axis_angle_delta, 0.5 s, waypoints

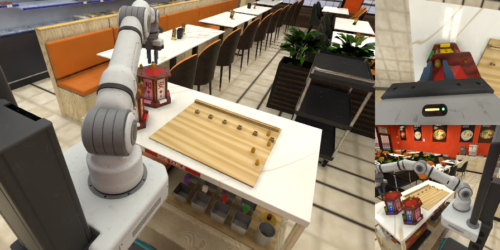R 707 338 1089, 1 0 -100, 17 -99 0, 26. Base. Camera -255 -366 1528, 73 36 -58, 48 -88 6

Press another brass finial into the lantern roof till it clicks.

position: -0.4 -1.8 2.3
base: 0.0 0.0 0.0
